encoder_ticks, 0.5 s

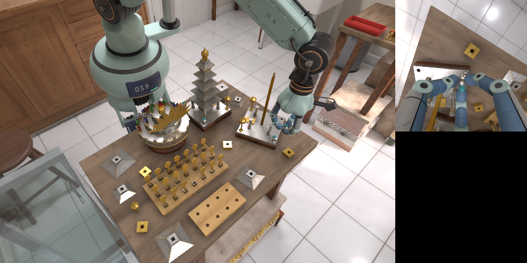R joints -25 51 65 -5 59 108, 560 266 96, -2 -2 -100, 15 -99 1, 12, tips 0 -13 146, 13 7 146, -12 7 146. Torso joints 272. Base. Camera 856 -201 655, -57 31 -76, 51 86 -3
1766,2627,2783,1997,2715,3282,12,0,-13,146,13,7,146,-12,7,146,272,0,0,2048

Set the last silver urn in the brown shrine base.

1671,2610,2880,1984,2629,3425,0,0,-5,142,3,2,141,-2,1,140,272,0,0,2048
